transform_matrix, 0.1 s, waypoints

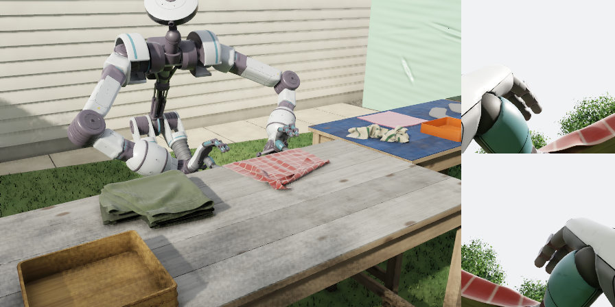R 668 -37 820, 95 31 -6, 5 2 100, 65, tips 21 15 153, 30 100 154, 6 101 154. L 666 310 821, 98 -19 -6, -6 1 -100, 65, tips 21 -16 154, 30 -101 155, 6 -101 155. Base. Camera 2004 -803 1383, -81 48 -33, 52 86 -2
right matrix: -0.313 0.051 0.948 0.668 0.950 0.023 0.312 -0.037 -0.006 0.998 -0.055 0.820; gripper: 0.065; thumb: 0.021 0.015 0.153; index: 0.030 0.100 0.154; middle: 0.006 0.101 0.154
left matrix: -0.191 -0.055 0.980 0.666 -0.982 0.014 -0.191 0.310 -0.003 -0.998 -0.057 0.821; gripper: 0.065; thumb: 0.021 -0.016 0.154; index: 0.030 -0.101 0.155; middle: 0.006 -0.101 0.155
base: 0.000 0.000 0.000

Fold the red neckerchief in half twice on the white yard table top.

right matrix: -0.312 0.059 0.948 0.668 0.950 0.021 0.311 -0.037 -0.002 0.998 -0.062 0.818; gripper: 0.054; thumb: 0.022 0.021 0.153; index: 0.030 0.094 0.154; middle: 0.006 0.094 0.154
left matrix: -0.191 -0.055 0.980 0.666 -0.982 0.014 -0.191 0.310 -0.003 -0.998 -0.057 0.818; gripper: 0.053; thumb: 0.021 -0.020 0.154; index: 0.030 -0.093 0.155; middle: 0.006 -0.092 0.155
